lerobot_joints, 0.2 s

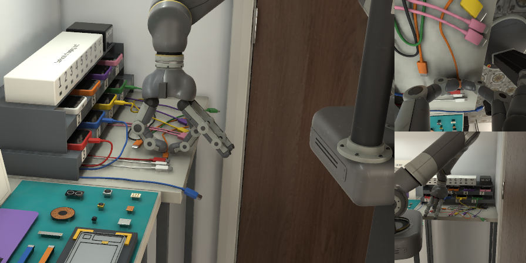R joints -13 51 65 112 -59 63 -171, 240 448 860, -21 2 -98, -33 -94 5, 3, tips 0 -14 158, 30 125 157, 0 12 160, -30 125 157. Torso joints 708. Base. Camera -944 607 1415, 90 -17 -39, -17 -99 4
{"j1.pos": -12.7, "j2.pos": 50.8, "j3.pos": 64.7, "j4.pos": 111.5, "j5.pos": -59.2, "j6.pos": 63.2, "j7.pos": -170.5, "grip.pos": 2, "thumb_x.pos": 0.0, "thumb_y.pos": -14.2, "thumb_z.pos": 157.6, "index_x.pos": 30.3, "index_y.pos": 124.8, "index_z.pos": 156.8, "middle_x.pos": 0.0, "middle_y.pos": 12.0, "middle_z.pos": 159.7, "ring_x.pos": -30.3, "ring_y.pos": 124.7, "ring_z.pos": 156.9, "t1.pos": 707.9, "forward.pos": 0.0, "left.pos": 0.0, "turn_left.pos": 0.0}

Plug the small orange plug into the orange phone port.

{"j1.pos": -13.0, "j2.pos": 51.2, "j3.pos": 64.3, "j4.pos": 111.3, "j5.pos": -59.4, "j6.pos": 63.0, "j7.pos": -170.4, "grip.pos": 2, "thumb_x.pos": 0.0, "thumb_y.pos": -14.4, "thumb_z.pos": 158.1, "index_x.pos": 30.3, "index_y.pos": 124.9, "index_z.pos": 156.7, "middle_x.pos": 0.0, "middle_y.pos": 12.4, "middle_z.pos": 160.0, "ring_x.pos": -30.3, "ring_y.pos": 125.1, "ring_z.pos": 156.4, "t1.pos": 707.9, "forward.pos": 0.1, "left.pos": 0.0, "turn_left.pos": 0.0}
